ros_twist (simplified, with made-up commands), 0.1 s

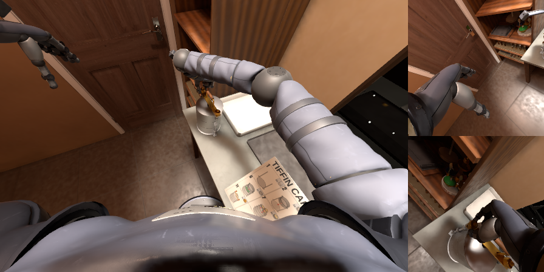R 666 1 1010, 0 0 -100, 66 -75 0, 11, tips 17 28 125, 16 63 126, 6 45 69, -10 42 62, -22 41 55. L 479 401 1243, 0 0 -100, -100 0 0, 96, tips 15 12 123, 21 -106 124, 4 -106 125, -13 -107 122, -28 -104 102. Base. Camera 117 0 1484, 51 0 -86, 0 -100 0

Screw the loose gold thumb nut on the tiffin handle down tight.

right_twist: {linear: {x: 0.000, y: 0.000, z: 0.000}, angular: {x: 0.00, y: 0.00, z: 0.00}}
right_gripper: {position: 0.017}
right_thumb: {thumb_x: -0.015, thumb_y: -0.003, thumb_z: 0.001}
right_index: {index_x: 0.000, index_y: 0.000, index_z: 0.000}
right_middle: {middle_x: 0.000, middle_y: 0.000, middle_z: 0.000}
right_ring: {ring_x: 0.000, ring_y: 0.000, ring_z: 0.000}
right_little: {little_x: 0.000, little_y: 0.000, little_z: 0.000}
left_twist: {linear: {x: 0.000, y: 0.000, z: 0.000}, angular: {x: 0.00, y: 0.00, z: 0.00}}
left_gripper: {position: 0.096}
left_thumb: {thumb_x: 0.000, thumb_y: 0.000, thumb_z: 0.000}
left_index: {index_x: 0.000, index_y: 0.000, index_z: 0.000}
left_middle: {middle_x: 0.000, middle_y: 0.000, middle_z: 0.000}
left_ring: {ring_x: 0.000, ring_y: 0.000, ring_z: 0.000}
left_little: {little_x: 0.000, little_y: 0.000, little_z: 0.000}
cmd_vel: {linear: {x: 0.000, y: 0.000}, angular: {z: 0.00}}
